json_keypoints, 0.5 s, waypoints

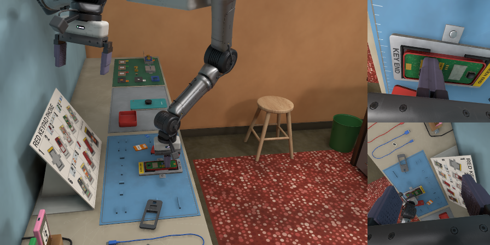R 527 168 517, 20 -3 -98, 52 -84 13, 94. L 174 127 27, 1 0 -100, 71 -71 1, 0. Base. Camera 981 804 771, -71 -53 -48, -61 80 2
{"right": {"points": [504.0, 171.9, 634.5, 497.5, 216.2, 509.4, 557.3, 120.3, 524.3]}, "left": {"points": [172.8, 127.2, 147.1, 180.9, 120.2, 27.2, 166.8, 134.3, 27.1]}, "base": [0.0, 0.0, 0.000]}

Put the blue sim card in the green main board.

{"right": {"points": [503.6, 171.5, 634.4, 497.1, 215.7, 509.2, 556.9, 119.8, 524.2]}, "left": {"points": [171.1, 126.1, 157.3, 179.0, 118.5, 37.4, 164.6, 132.9, 37.2]}, "base": [-0.1, -0.1, 0.000]}
